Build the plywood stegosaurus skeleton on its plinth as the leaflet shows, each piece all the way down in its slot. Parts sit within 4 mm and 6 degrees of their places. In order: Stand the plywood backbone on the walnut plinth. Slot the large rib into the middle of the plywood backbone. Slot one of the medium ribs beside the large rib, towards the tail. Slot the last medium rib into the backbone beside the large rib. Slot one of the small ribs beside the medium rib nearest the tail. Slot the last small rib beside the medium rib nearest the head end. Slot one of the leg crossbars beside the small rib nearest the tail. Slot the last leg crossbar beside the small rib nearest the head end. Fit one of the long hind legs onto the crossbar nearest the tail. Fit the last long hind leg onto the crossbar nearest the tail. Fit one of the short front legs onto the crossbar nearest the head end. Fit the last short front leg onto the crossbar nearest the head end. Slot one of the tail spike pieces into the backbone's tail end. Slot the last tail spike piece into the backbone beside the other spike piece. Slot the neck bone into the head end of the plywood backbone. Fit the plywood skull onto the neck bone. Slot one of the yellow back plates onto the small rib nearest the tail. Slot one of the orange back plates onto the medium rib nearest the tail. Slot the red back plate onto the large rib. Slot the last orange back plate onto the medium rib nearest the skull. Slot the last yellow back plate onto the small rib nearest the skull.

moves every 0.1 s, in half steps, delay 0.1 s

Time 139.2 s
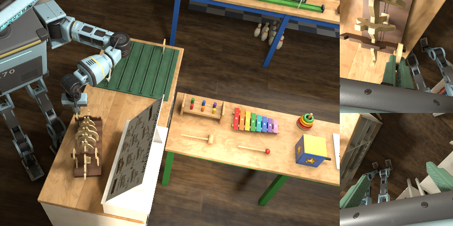C554 R330799415500600499421500439110e259742446 L421853497500600500401500490005e468794557

L500518500
L500518500
L500516500
L500516500
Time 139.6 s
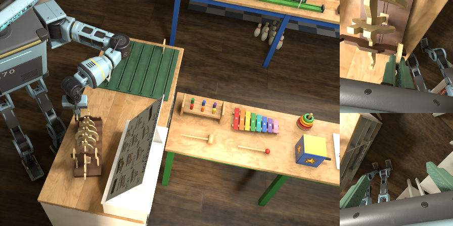C554 R330799415501600499421500439110e259742446 L421857497500600500401500490005e468796557

hold
hold
L500500500
hold
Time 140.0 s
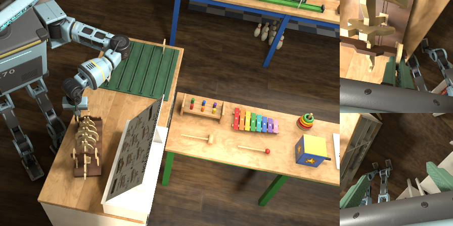C554 R330799415501600499421500439110e259742446 L421859497500600500401500490005e468797557

L500500500500500500517
hold
hold
hold
L500498500
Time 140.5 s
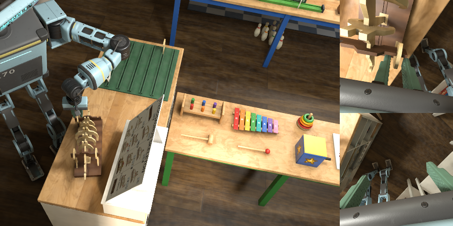C554 R330799415501600499421500439110e259742446 L421859497500600500401500490022e468797557

L500482500
L500464500
L500456500
L503456505
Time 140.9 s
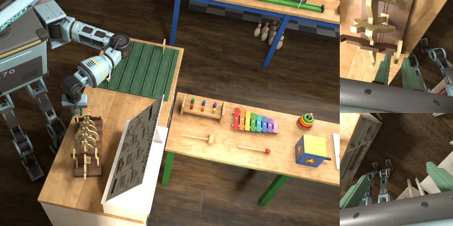C554 R330799415501600499421500439110e259742446 L421852497500600500401500490022e468794558

L517466523
L530480541500502500500
L546492566500504500500e517490586
L560498584500504500500
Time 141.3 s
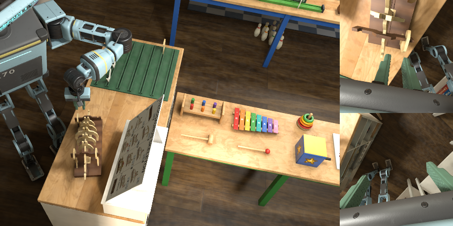C554 R330799414501600499421500439110e259742446 L427847506500600500400500491022e471791569

L565500591500504500500
L563502591502506500500
L563502589502506500500
L565502589502504500500
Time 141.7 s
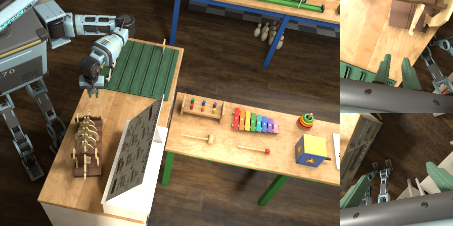C554 R330799415501600499421500439110e259742446 L441848526500600500400500495022e471792597

L565502591500504500500
L565502591500504500500
L565502589502504500500
L563502589502504498500
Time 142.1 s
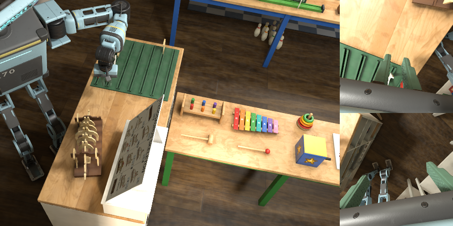C554 R330799415501600499421500439110e259742446 L456848546499600500400499498022e461793623

L565502589500506498500
L565500589500506500500e443500576
L565502591502504500500e445506564
L565502591502504500500
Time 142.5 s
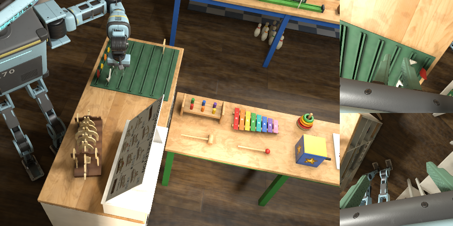C554 R330799415501600499421500439110e259742446 L470848566500600500400500502022e449793640

L565502589500504500500
L565502589500506498500
L565502591e465504527
L565502591502504500500e470506524
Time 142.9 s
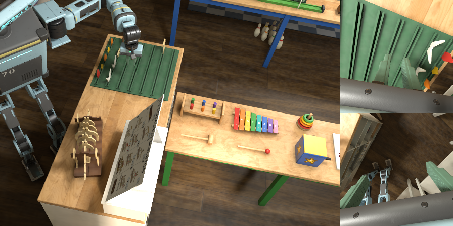C554 R330799415501600499421500439110e259742446 L484849586500600500400500506022e439793649

L565502589500506500500e479502515
L565502589e484500512
L565502589502504498500e493500505
L565502591502506500500e502500498
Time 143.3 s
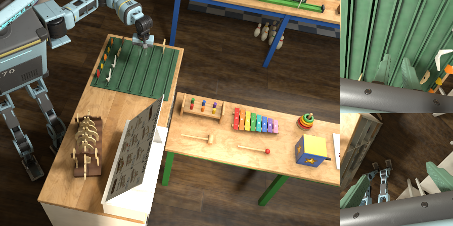C554 R330799415501600499421500439110e259741446 L498849606500600500400500509022e436793651

L565502589500506500500e507500495
L567502590500504498500e514500490
L567500590502504498500e525500482
L565500589502506498500
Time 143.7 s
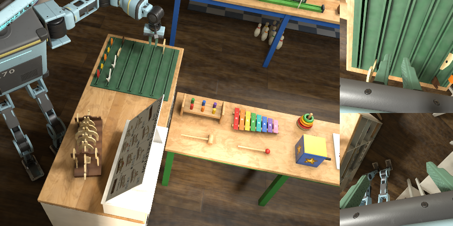C554 R330799415500600499421500439110e259742446 L512850627500600499401500513022e439793649

L562500583
L557502574502504500500
L544508556
L531514537502502498500
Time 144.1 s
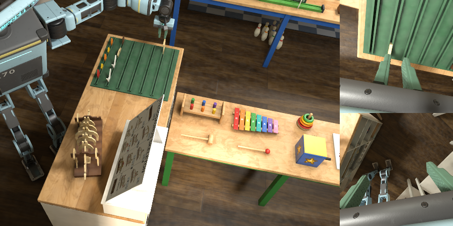C554 R330799415501600499421500439110e259742446 L524851643499600500401499516022e447793641

L515520519
L505524505
L502518498
L500506498
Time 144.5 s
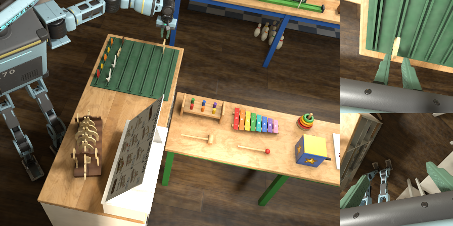C554 R330799415501600499421500439110e259742446 L526855645500600500401500516022e449793639

hold
hold
L504512499496500499500
L506524499494502497500
L504532501
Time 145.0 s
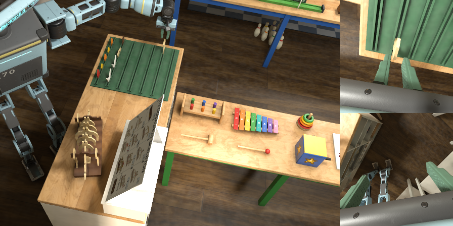C554 R330799415501600499421500439110e259742446 L526857645501600499401501516022e450794639

L500532502500500500500
L500528500
L500524500
hold
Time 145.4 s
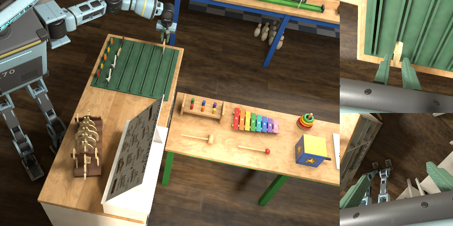C554 R330799415501600499421500439110e259742446 L526863645501600498401501517022e451794638

L500504502
hold
L500500500500500500478
hold
